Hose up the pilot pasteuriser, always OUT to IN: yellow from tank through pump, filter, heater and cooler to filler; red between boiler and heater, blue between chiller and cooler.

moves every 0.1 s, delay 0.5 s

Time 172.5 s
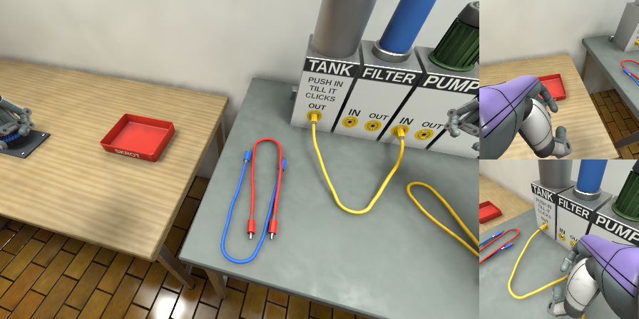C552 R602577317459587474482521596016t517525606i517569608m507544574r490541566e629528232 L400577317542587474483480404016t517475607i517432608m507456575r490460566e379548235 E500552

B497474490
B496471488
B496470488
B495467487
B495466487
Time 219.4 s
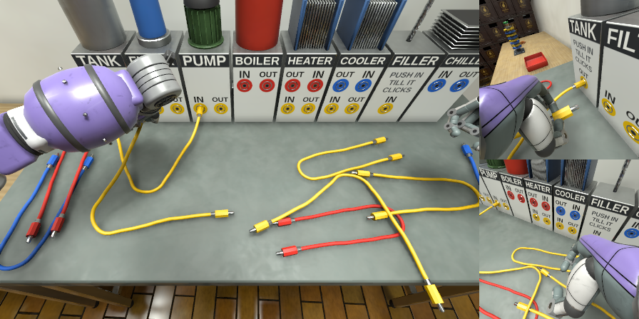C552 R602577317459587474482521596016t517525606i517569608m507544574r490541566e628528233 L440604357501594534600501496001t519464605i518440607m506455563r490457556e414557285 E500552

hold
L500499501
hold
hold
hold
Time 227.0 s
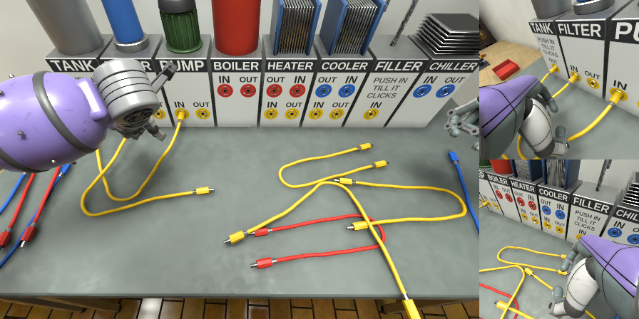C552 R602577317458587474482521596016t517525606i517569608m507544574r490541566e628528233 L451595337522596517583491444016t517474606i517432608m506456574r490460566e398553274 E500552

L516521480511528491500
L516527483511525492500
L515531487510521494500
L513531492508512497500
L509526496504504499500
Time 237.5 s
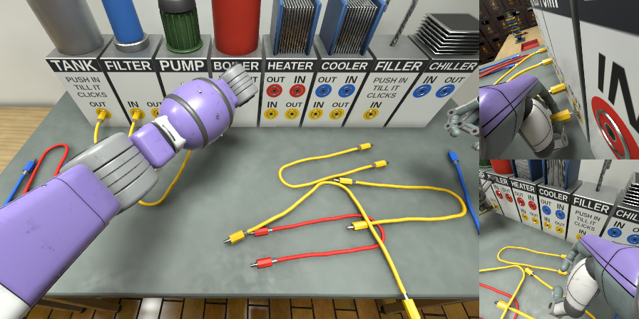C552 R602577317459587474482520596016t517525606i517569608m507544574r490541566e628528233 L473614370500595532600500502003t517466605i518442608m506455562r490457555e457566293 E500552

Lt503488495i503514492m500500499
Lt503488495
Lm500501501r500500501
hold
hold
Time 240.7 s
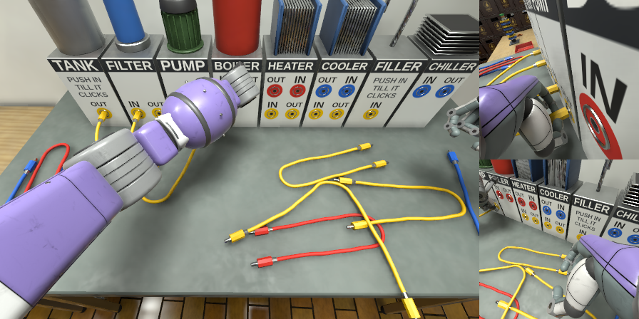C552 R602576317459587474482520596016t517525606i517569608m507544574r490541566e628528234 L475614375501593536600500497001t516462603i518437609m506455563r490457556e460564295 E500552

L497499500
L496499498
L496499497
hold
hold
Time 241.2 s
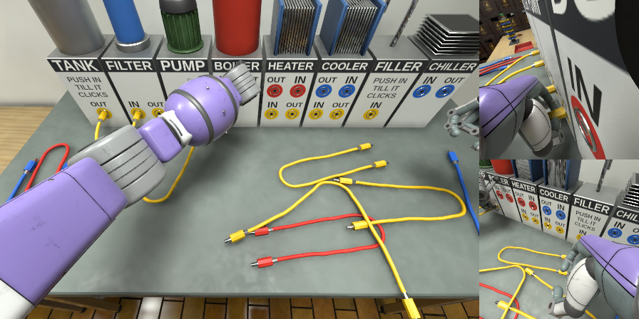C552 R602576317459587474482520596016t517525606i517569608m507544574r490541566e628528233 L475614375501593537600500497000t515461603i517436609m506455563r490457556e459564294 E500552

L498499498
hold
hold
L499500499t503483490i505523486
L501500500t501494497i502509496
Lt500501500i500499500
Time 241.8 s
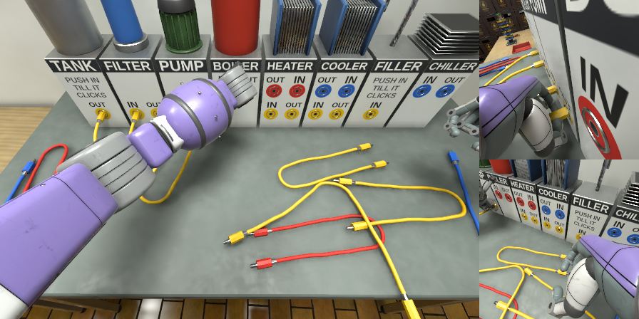C552 R602577317459587474482521596016t517525606i517569608m507544574r490541566e628528233 L474614373502593537600500495001t517463604i518438609m506455563r490457556e456566293 E500552

hold
L501500500t500502500i499499499
L501499499t500502501i500499499
L500494496t500506502i500496499m500501502r500501502
L499489492t500508502i500494498m500501505r500501505
L496481486m500502507r500503506
L492474479500502500500t500504501i499499499m500501507r500502506
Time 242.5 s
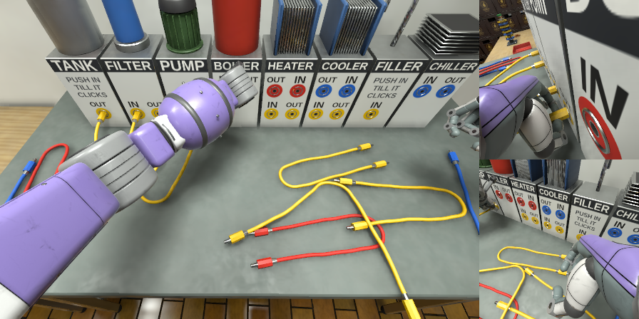C552 R602577317459587474482521596016t517525606i517569608m507544574r490541566e628528233 L474614373501593537600500496004t517464604i518436610m506455563r490457556e456565293 E500552

L483469473500508499500m500500506r500501505e453504493
L474468469500514498500t500501500i500502500r500500504e439503487
L468473469500521497500e432501479
L465477471500528497500m500500501
L465483474500530496500
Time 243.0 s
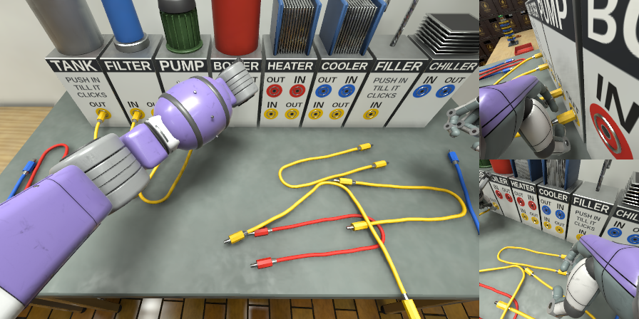C552 R602577317459587474482521596016t517525606i517569608m507544574r490541566e628528233 L473608369502593537600500495015t517473606i517430608m506457569r490460561e448567292 E500552

L464486476499531496500
L465488479498531496500
L464489480498532496500e442471452
L463491480498531496500e450465451
L462491480498531496500e459462452
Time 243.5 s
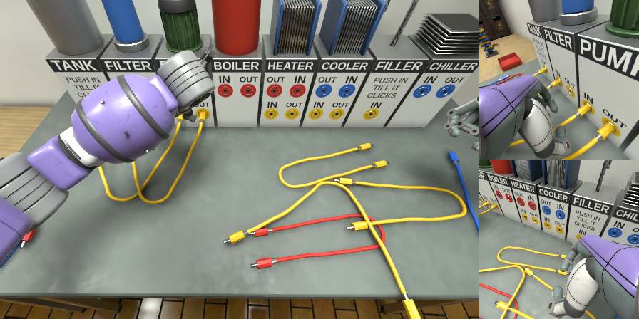C552 R602577317458587474482521596016t517525606i517569608m507544574r490541566e628528233 L459593353519592534591496460015t517474606i517432608m506457574r490460566e413567278 E500552

L463491481497530496500
L460492481497530496500
L457491480497531496500
L455490479497530497500
L452487475497528498500
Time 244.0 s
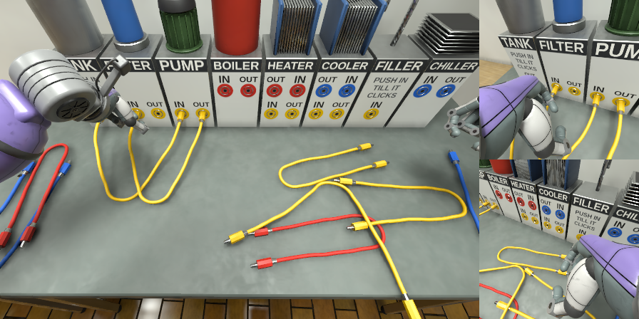C552 R602577317458587474482520596016t517525606i517569608m507544574r490541566e628528233 L441588340540591514555489417015t517474606i517432608m506457574r490460566e385552254 E500552

L451486472497524498500
L457485472498516499500
L467487476499507499500
L480492485
hold
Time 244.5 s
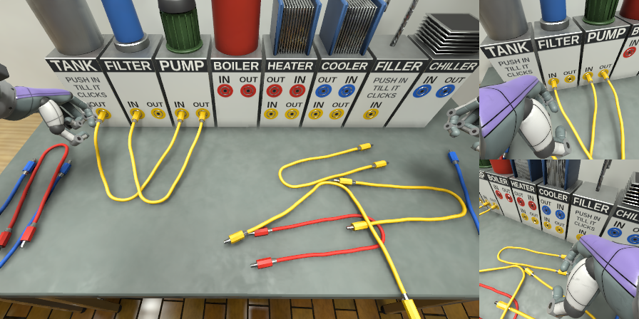C552 R602577317459587474482521596016t517525606i517569608m507544574r490541566e628528233 L419583328544588485502482402015t517474606i517432608m506457574r490460566e377537238 E500552

hold
hold
hold
B497503500
B492508500
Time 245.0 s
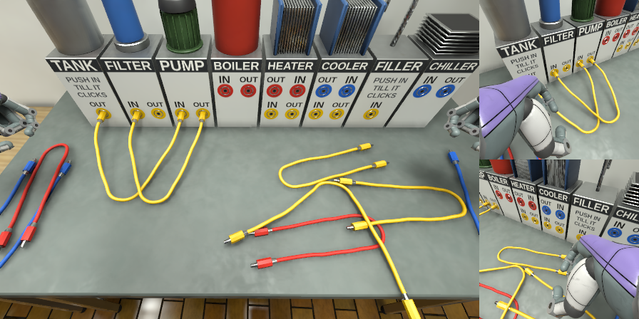C552 R602577317459587474482520596016t517525606i517569608m507544574r490541566e628528233 L401577316542587475483480403015t517474606i517432608m506457574r490460566e375528231 E500552

B486515500
B480521500
B475526500
B471530499
B469533499
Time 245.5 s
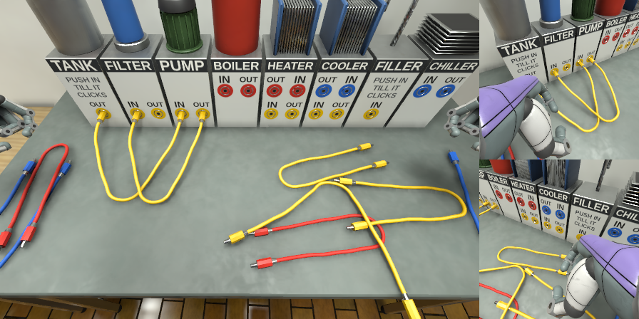C552 R602577317458587474482521596016t517525606i517569608m507544574r490541566e627528232 L401577316542587474483479404015t517474606i517432608m506457574r490460566e374528230 E500552

B467534499
B467534500
B468533500
B470531500
B473528499
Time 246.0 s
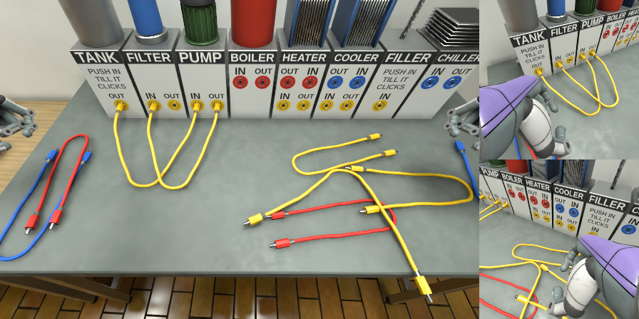C552 R602577317458587474482521596016t517525606i517569608m507544574r490541566e626528231 L401577316542587474483480404015t517474606i517432608m506457574r490460566e373528229 E500552

B479523499
B484517500
B490511500
hold
L501499501
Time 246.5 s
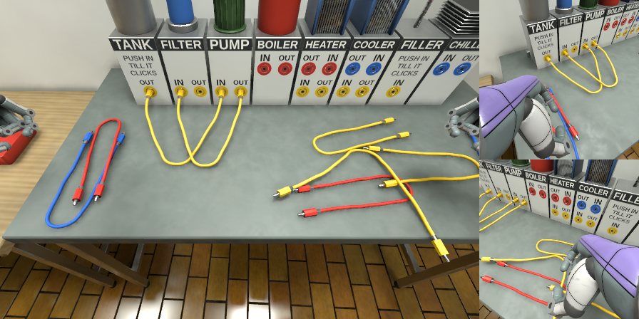C552 R602577317459587474482521596016t517525606i517569608m507544574r490541566e626528232 L402577316542587474483480404015t517474606i517432608m506457574r490460566e374528230 E500552

hold
hold
hold
hold
hold
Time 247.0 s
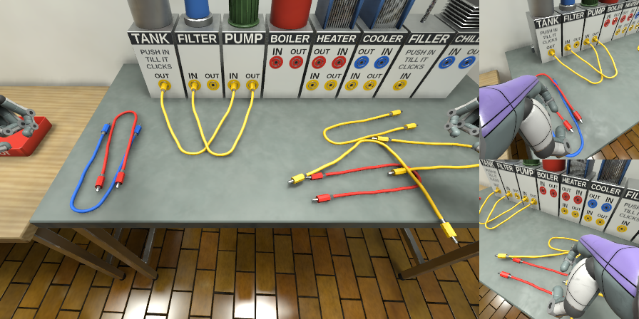C552 R602576317459587474482520596016t517525606i517569608m507544574r490541566e628528233 L402577316542587474483480404015t517474606i517432608m506457574r490460566e376528232 E500552

hold
R490507503
R479514506499498501500
R466522510496496502500
R457527515494496503500
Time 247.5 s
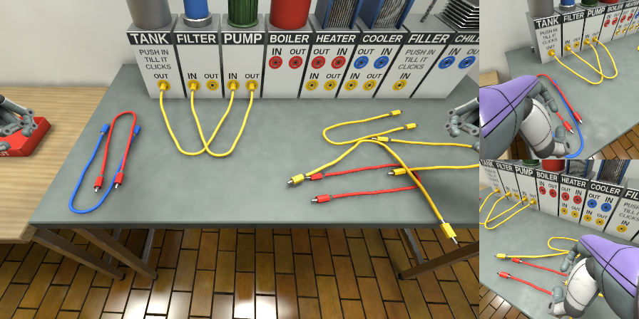C552 R602577317459587474482521596016t517525606i517569608m507544574r490541566e628528233 L401577316542587474483480404015t517474606i517432608m506457574r490460566e375528231 E500552

R452530517493495503500
R453529516494494504500
R453529515498494505500
R452529515502494505500
R454530513509494506500e487521517
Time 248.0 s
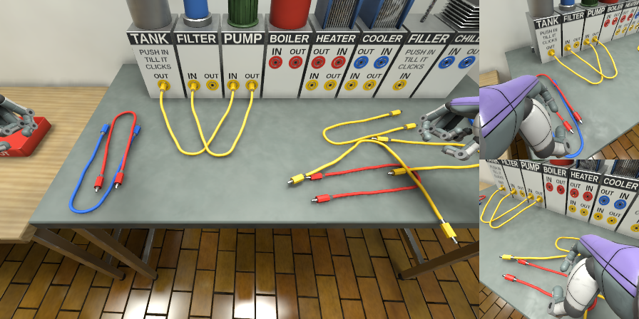C552 R588585321458584467477525594016t517525606i517569608m507544574r490541566e626535241 L401577316542587474483480404015t517474606i517432608m506457574r490460566e375528231 E500552

R456532511514494506500
R461532507516494505500
R469530503515496503500
R478525501511498502500
R485520499506499501500
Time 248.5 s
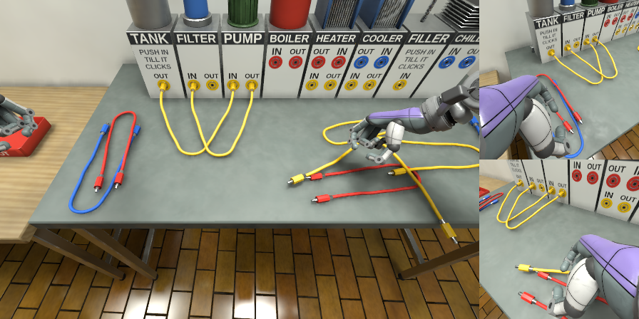C552 R563601329455581462464522591016t517525606i517569608m507544574r490541566e618550256 L401577316542587474483480404015t517474606i517432608m506457574r490460566e375528231 E500552

R493512499
hold
hold
R500500500
R499499500
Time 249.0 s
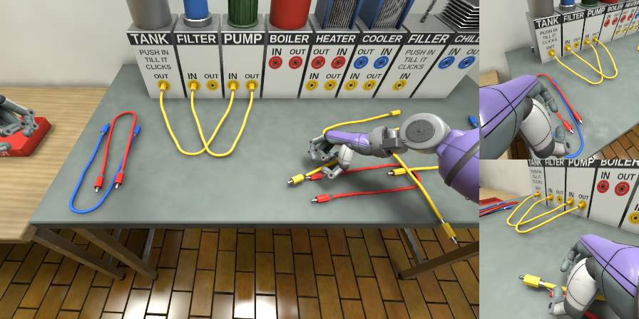C552 R547616332452585477457501590016t517525606i517569608m507544574r490541566e614559257 L401577316542587474483480404015t517474606i517432608m506457574r490460566e375528232 E500552

R497493498500495500500
R495487496501490500500
R496489497501492500500
hold
hold
R500500500
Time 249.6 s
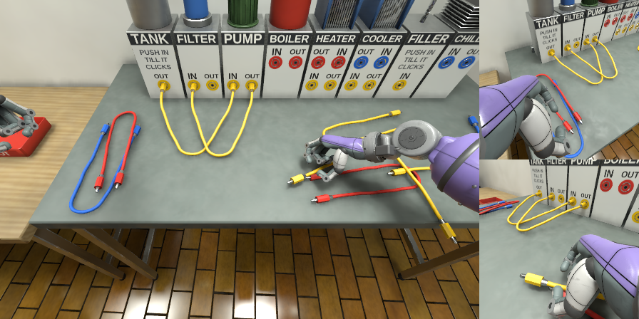C552 R546616331453585476455500589016t517525606i517569608m507544574r490541566e614560257 L401577316542587474483480404015t517474606i517432608m506457574r490460566e375528231 E500552

R498502499500500499500
R487513494503499493500
R477523490507499488500
R481521491506499491500
R491513496
R498510499
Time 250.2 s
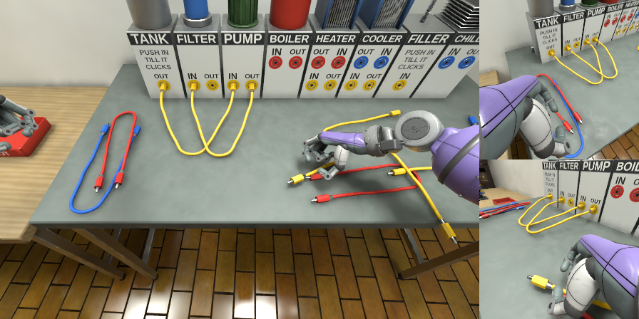C552 R545613330455585473449500586016t517525606i517569608m507544574r490541566e613559258 L401577316542587474483480404015t517474606i517432608m506457574r490460566e375528231 E500552

R499507500
R500504499
Rm499500501
hold
Rr501499501
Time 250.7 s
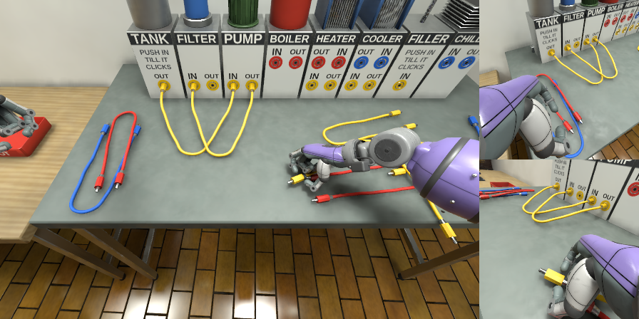C552 R538622327466591479447500585016t517525606i517569608m507544574r490541566e611562259 L401577316542587474483480404015t517474606i517432608m506457574r490460566e375528232 E500552

Rr501499502
Rt501503500i501497500r500500501
Rt501505500i501495500
hold
Ri500495500
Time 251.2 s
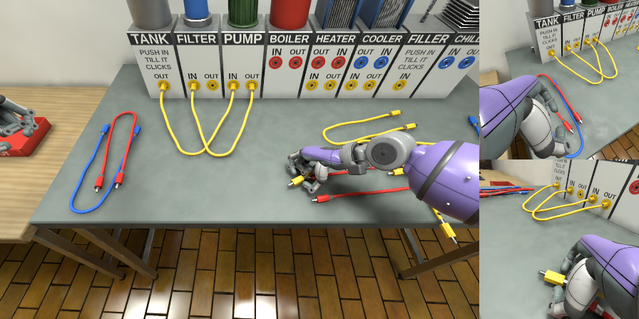C552 R538623327466592479447500585016t517525606i517569608m506544574r490541565e611562259 L401577316542587474483480404015t517474606i517432608m506457574r490460566e375528232 E500552

Rt500497500i500495500
Ri500495500
Ri501495500
Ri501495500
Ri501495500
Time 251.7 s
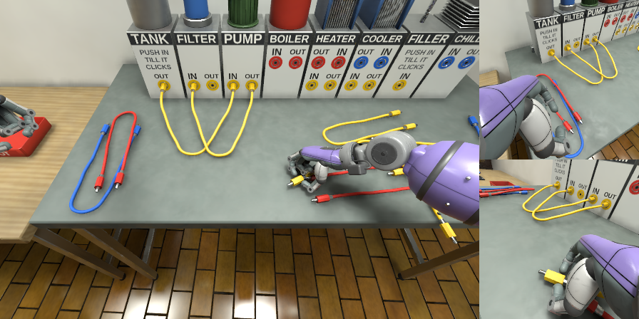C552 R538623327466592479447500585010t517529606i518564608m506544574r490540565e611562259 L401577316542587474483480404015t517474606i517432608m506457574r490460566e375528232 E500552

Ri500495500
Rt500501500i500499499
Rt501513496i502489493m500500498r500500499
Rt502523490i504481485m501500497r500500497
Rt503528485i505477481m501500497
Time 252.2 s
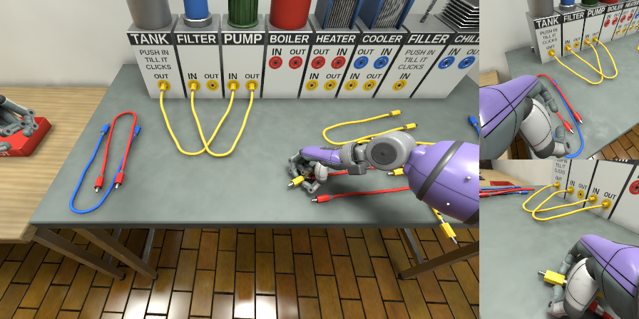C552 R538623327466592479447500585009t517526606i519557608m506543574r490540565e611562259 L401577316542587474483480404015t517474606i517432608m506457574r490460566e375528232 E500552

Rt503527484i506475481m500500497r500500497
R500501500i506474480m500500497r500500497
Rt503526483i506473479m500500497
Rt503526482i507472478m500500497r500501497
hold
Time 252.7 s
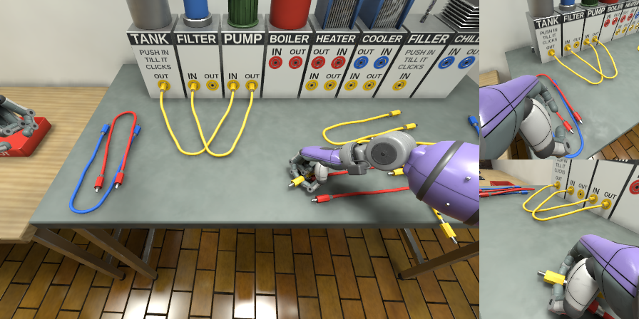C552 R538623327466592479447500585004t518530606i519555607m506544572r490541563e611562259 L401577316542587474483480404015t517474606i517432608m506457574r490460566e375528232 E500552

Ri507471477m500500497r500501497
hold
R500499500m500500497r500501498
hold
hold
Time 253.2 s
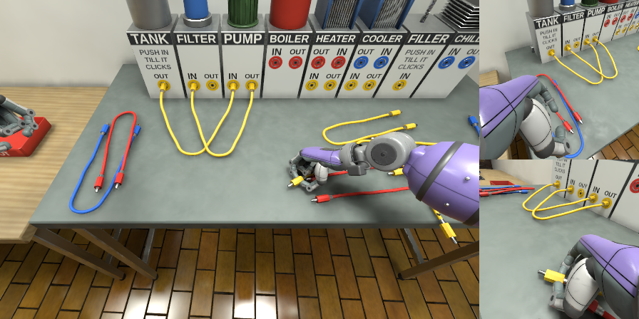C552 R538624327466591479447500585002t518533607i518557609m507544567r490541559e611563259 L401577316542587474483480404015t517474606i517432608m506457574r490460566e375528231 E500552

R500498501m500501499
R500492501
R500483500
R500473500e507486501
R500463500e508482502
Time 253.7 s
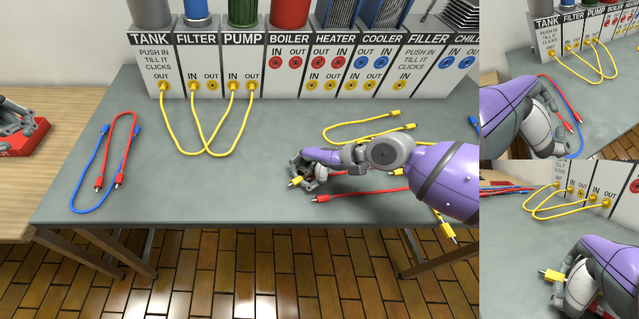C552 R538623327466591479447500585002t518533607i518557609m507544564r490543556e611562259 L401577316542587474483480404015t517474606i517432608m506457574r490460566e375528231 E500552

R500451500499501501500
R500440500498503503500
R501437499498506504500
R502436499497509506500
R502437500496510507500
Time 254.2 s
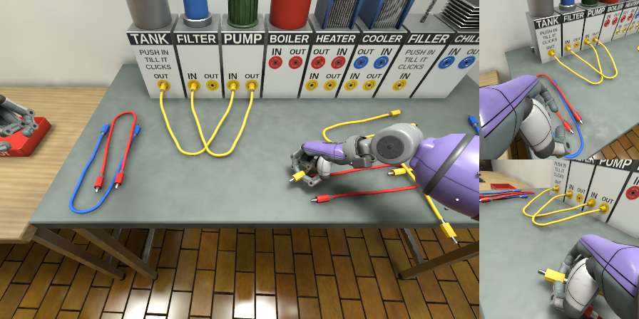C552 R538614327466592479448500585003t518533607i518557609m507545563r490543556e614557259 L401577316542587474483480404015t517474606i517432608m506457574r490460566e375528231 E500552

R502436500496512508500
R502437499497513509500e507479495
R501437498497514509500e506478496
R500436498498515508500
R500436498498516507500
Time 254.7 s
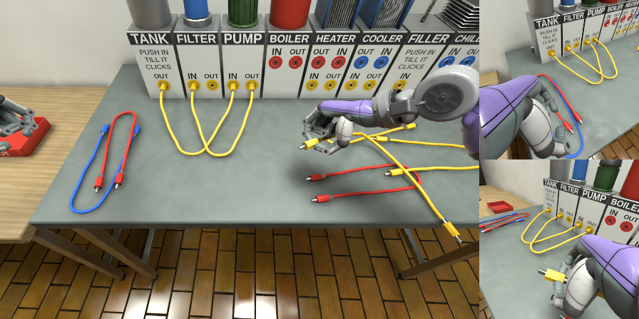C552 R539582327457588480457500590003t518533607i518557609m507545563r490543556e619546257 L401577316542587474483480404015t517474606i517432608m506457574r490460566e375528231 E500552

R500438498499516506500
R499436498500517506500
R498435498500517506500
R497437497500517505500e490475520
R498444497500516504500
